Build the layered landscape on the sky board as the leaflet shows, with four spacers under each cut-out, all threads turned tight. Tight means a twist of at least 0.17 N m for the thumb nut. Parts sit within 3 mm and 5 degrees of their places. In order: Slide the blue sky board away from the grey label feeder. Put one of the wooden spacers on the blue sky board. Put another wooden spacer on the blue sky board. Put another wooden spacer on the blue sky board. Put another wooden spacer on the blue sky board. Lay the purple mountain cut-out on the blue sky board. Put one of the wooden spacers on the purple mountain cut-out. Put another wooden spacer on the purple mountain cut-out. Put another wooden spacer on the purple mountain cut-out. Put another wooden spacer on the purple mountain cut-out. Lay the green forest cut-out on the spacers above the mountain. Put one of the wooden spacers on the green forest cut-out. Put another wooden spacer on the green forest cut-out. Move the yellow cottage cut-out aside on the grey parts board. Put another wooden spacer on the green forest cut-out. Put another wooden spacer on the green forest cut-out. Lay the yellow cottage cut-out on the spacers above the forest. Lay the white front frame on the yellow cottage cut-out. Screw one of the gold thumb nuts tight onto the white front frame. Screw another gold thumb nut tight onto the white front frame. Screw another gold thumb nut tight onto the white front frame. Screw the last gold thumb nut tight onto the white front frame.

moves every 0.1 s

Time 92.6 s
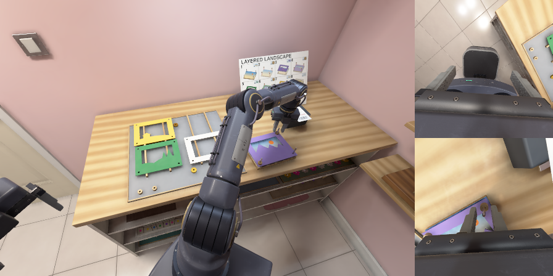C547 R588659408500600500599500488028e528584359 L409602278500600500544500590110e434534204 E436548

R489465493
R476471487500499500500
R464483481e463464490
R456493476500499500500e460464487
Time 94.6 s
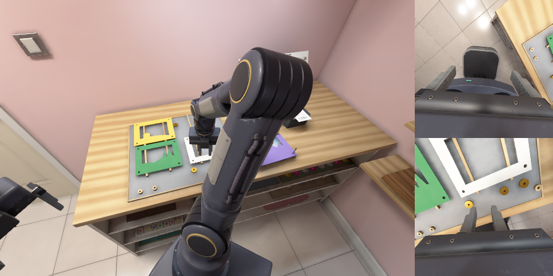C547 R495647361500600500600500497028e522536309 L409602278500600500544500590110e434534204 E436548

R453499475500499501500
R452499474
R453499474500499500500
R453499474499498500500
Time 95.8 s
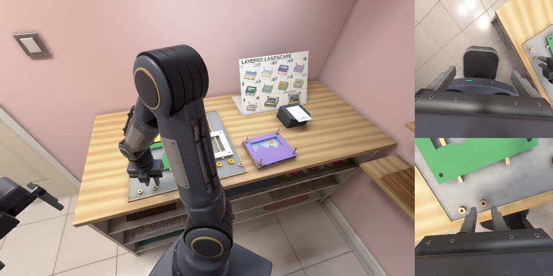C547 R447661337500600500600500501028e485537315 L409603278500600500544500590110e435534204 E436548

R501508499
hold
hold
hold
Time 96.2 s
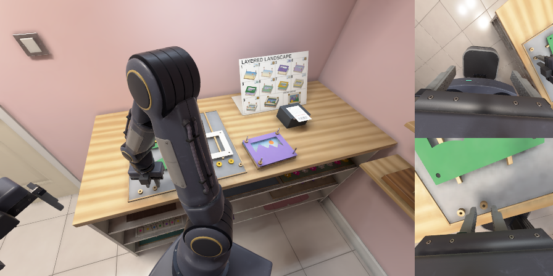C547 R447663337500600500600500501028e483538316 L409602278500600500544500590110e435534204 E436548

R500503500
R500507500
R500510500
R501512499
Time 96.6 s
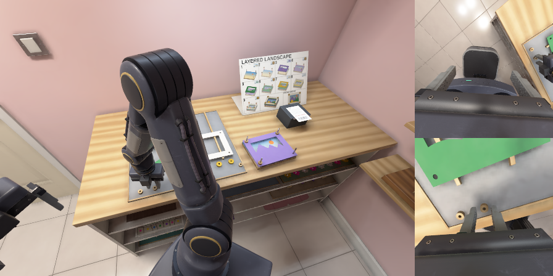C547 R447666337500600500600500501028e480539317 L409603278500600500544500590110e435534204 E436548

R501511499
R501508499
R501504499
hold
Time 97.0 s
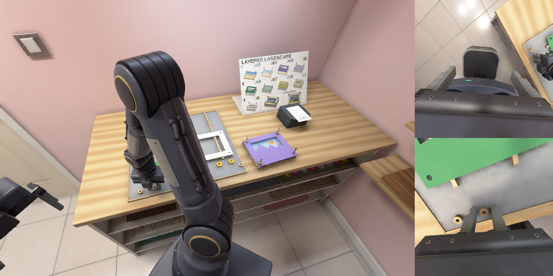C547 R447670337500600500600500501028e476541318 L409603278500600500544500590110e435534204 E436548

hold
R500499500500500500472
hold
hold
hold
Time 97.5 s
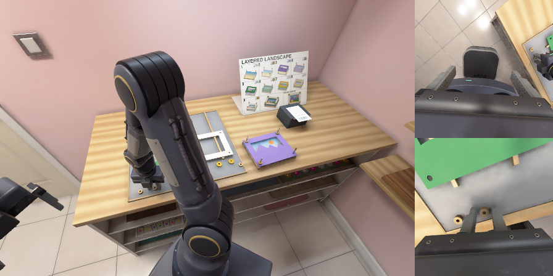C547 R447670337500600500600500501021e476541319 L409603278500600500544500590110e435534204 E436548

hold
hold
hold
hold
R501493499
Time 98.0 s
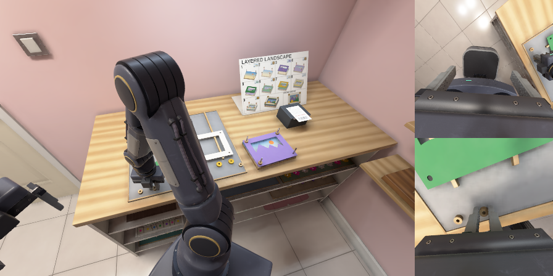C547 R447670337500600500600500501016e476541319 L409603278500600500544500590110e435534204 E436548

R501485499
R501472499
R502462499
R512458502
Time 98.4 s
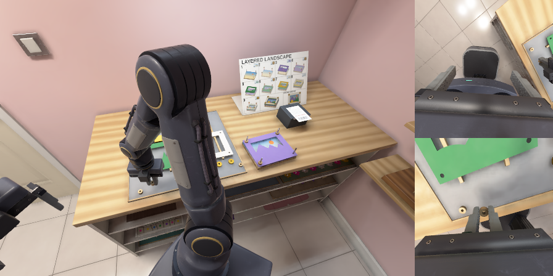C547 R448657337499600500600501501016e487537315 L409603278500600500544500590110e435534204 E436548

R524461506
R538473510500502499500
R548486512500504499500
R552495513500504499500
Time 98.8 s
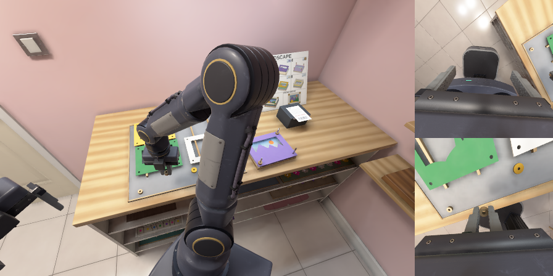C547 R462647341499600500600501499016e512535312 L409603278500600500544500590110e434534204 E436548

R552498513500503500500
R553499513500503500500
R552500513501504499500
R552500513501504499500
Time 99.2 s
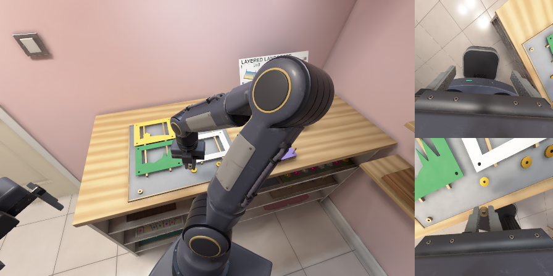C547 R487647348499600500600501493016e530538307 L409603278500600500544500590110e434534204 E436548

R553499513500503499500
R551499513500503499500
R551500514500503499500e520507486
R552500514500503499500e519508488
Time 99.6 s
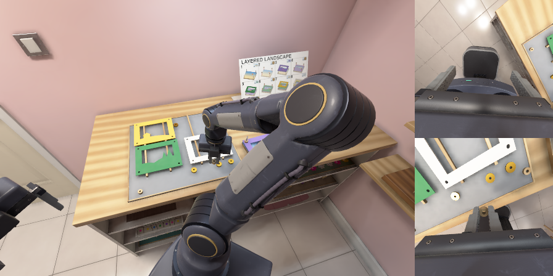C547 R509647354499600499599501488016e541542300 L409602278500600500544500590110e434534204 E436548

R551499513501503499500e516507489
R551499513501504499500e513506491
R551499513500504499500e512507495
R551499513500503499500e514509497
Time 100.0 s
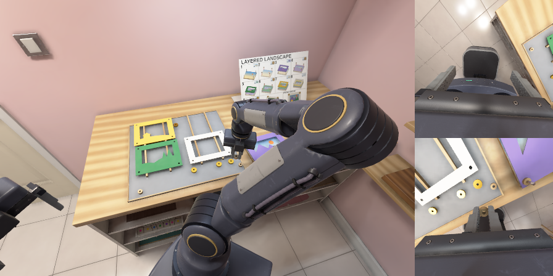C547 R531647360499600500598501483016e548546296 L409602278500600500544500590110e434534204 E436548

R551499514501503499500
R551499514500503500500
R552499513500503500500
R551499513501503499500
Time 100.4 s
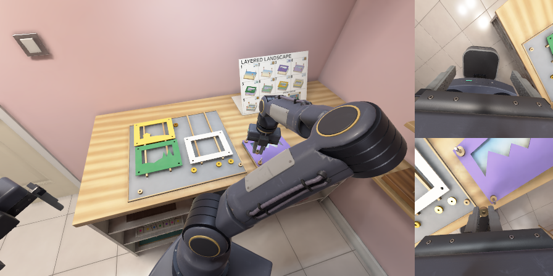C547 R554647366499600500598501478016e555551296 L409603278500600500544500590110e434534204 E436548

R550499513501503499500
R549499513500503499500
R551499514500504499500
R550499513500504499500
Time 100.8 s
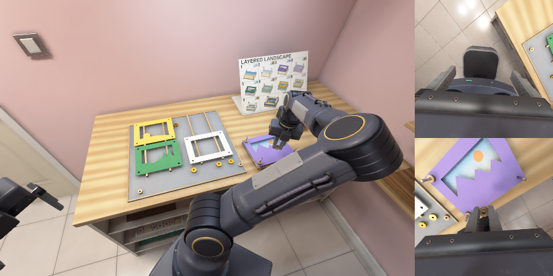C547 R576647372499600500596500473016e563559299 L409603278500600500544500590110e434534204 E436548

R550499513500503499500
R546499512501503500500
R541499511
R530499507500502499500
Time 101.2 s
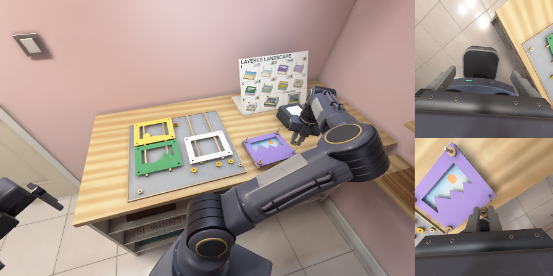C547 R595647377499600500595501470016e569569304 L409602278500600500544500590110e434534204 E436548

R518499505
R508499502
hold
hold
hold
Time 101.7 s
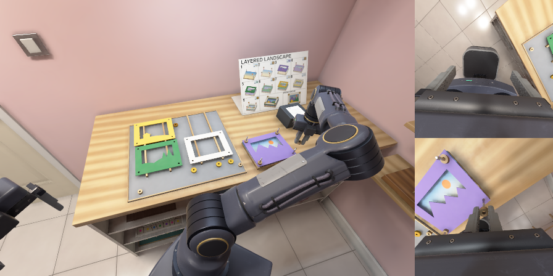C547 R599647378500600500595500469016e570572307 L409602278500600500544500590110e434534204 E436548

hold
hold
R498498500
hold
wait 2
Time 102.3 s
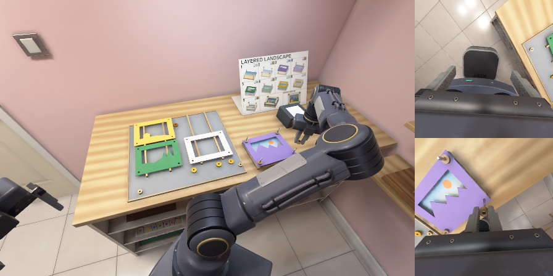C547 R598647378500600500595500469016e570572307 L409602278500600500544500590110e434534204 E436548

R500506498
R500512497
R499515497501501500500
R499515497
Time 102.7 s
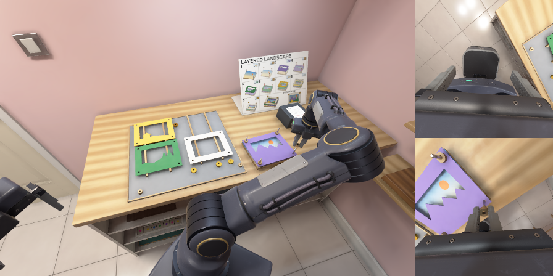C547 R598653377500600500595500468016e571573306 L409602278500600500544500590110e434534204 E436548

R500514497
R500514499
R499517500
R499520499
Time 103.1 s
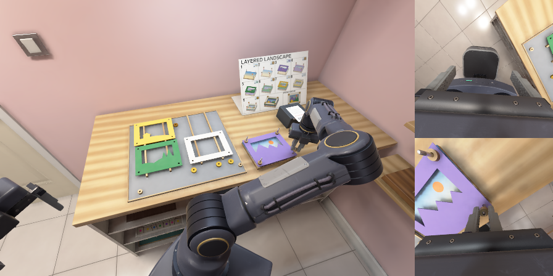C547 R598660377500600500595500468016e573576306 L409602278500600500544500590110e434534204 E436548

R500518499
R500512499500500500512
R500506499
hold
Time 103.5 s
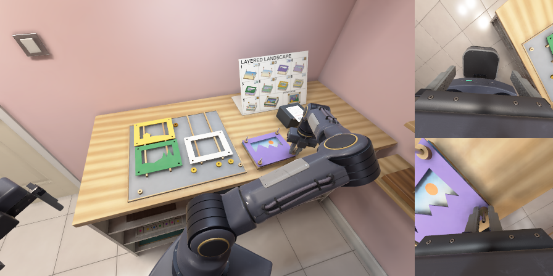C547 R598665377500600500595500468016e574579307 L409602278500600500544500590110e434534204 E436548

hold
hold
hold
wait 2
R499493499
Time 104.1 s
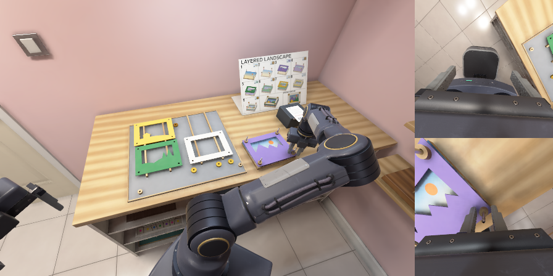C547 R598665377500600500595500468028e574579307 L409602278500600500544500590110e434534204 E436548

R499485499
R500474499
R498466500
R487465500500498500500
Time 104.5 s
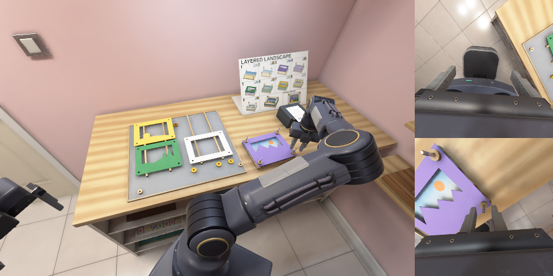C547 R598655377500600500595500468028e572574306 L409602278500600500544500590110e434534204 E436548

R473469501500496500506
R461483502500495500500
R451494503500494500500e489485499
R447499503500494500500
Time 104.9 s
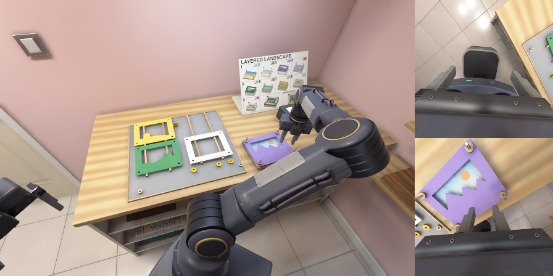C547 R582647378500600500597500475034e567565304 L409602278500600500544500590110e434534204 E436548

R446499503500494500500
R447499503500493501500
R446499503500493501500
R448499503500494500500
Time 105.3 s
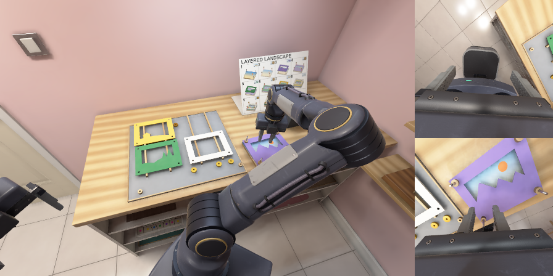C547 R559647380500600500599500485034e561559307 L409602278500600500544500590110e434534204 E436548

R447499503500494500500
R448499503500493501500
R447499503500493501500
R448499502500494501500
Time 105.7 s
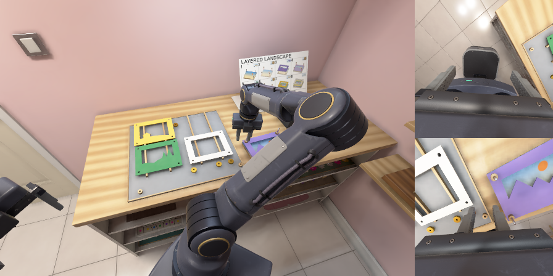C547 R536647382500600500600500495034e554555313 L409602278500600500544500590110e434534204 E436548

R448499502500494500500e488498519
R448499503500493500500
R446499503500493501500
R448499503500494501500
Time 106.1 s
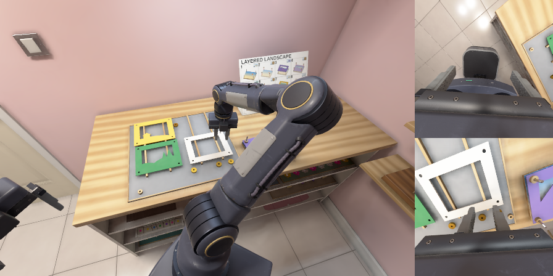C547 R512647384500600500600500505034e548555322 L409603278500600500544500590110e434534204 E436548

R449499502500493500500
R447499503501493500500
R449499503501494501500
R447499503500493501500
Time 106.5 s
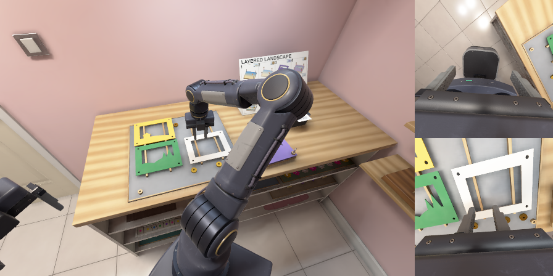C547 R490647385500600500599500514034e540557334 L409603278500600500544500590110e434534204 E436548

R448500503500493500500
R451505502500493500500
R454511502500493501500
R467521501
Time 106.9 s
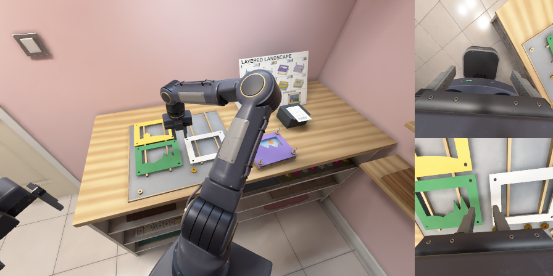C547 R468650387500600499597500525034e531566348 L409603278500600500544500590110e434534204 E436548

R480527500501499500500
R492524499
R498516499
R500508499
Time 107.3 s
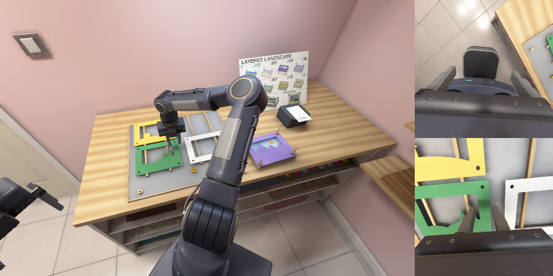C547 R463660387500600500597500526034e527572354 L409603278500600500544500590110e435534204 E436548

hold
hold
hold
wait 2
R502498499
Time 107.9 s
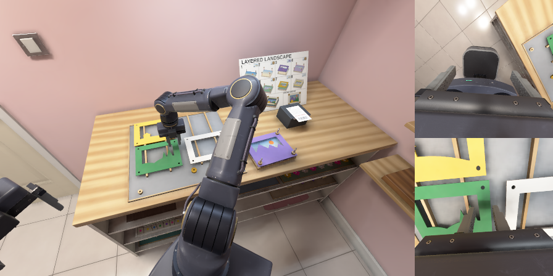C547 R462661387500600500597500526034e527573354 L409603278500600500544500590110e434534204 E436548

hold
R501499498
hold
hold
